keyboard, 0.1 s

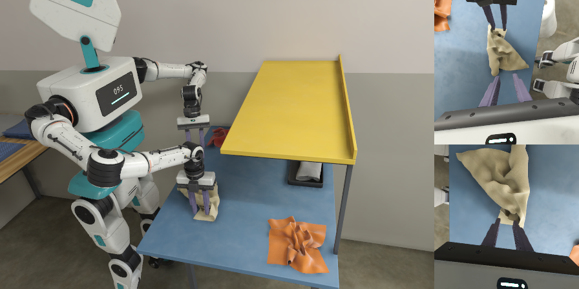R -130 802 856, 0 100 0, 98 0 -21, 36. L -145 703 1077, 1 95 -32, -100 -1 -4, 37. Base. Camera 841, -4 52 85, 100 9 0

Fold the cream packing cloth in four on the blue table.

R> f4 s1 e1 L> d4 r3 w3 k2 e2
